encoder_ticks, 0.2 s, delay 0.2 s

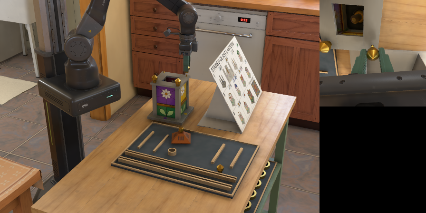R joints -51 33 94 0 53 -162, 394 311 212, 0 0 -100, -56 83 0, 24. Torso joints 487. Base. Camera 1669 -991 958, -66 59 -46, 67 74 -1
1465,2428,3117,2045,2648,199,24,487,0,0,2048

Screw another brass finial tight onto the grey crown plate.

1467,2434,3118,2045,2641,198,0,487,0,0,2048
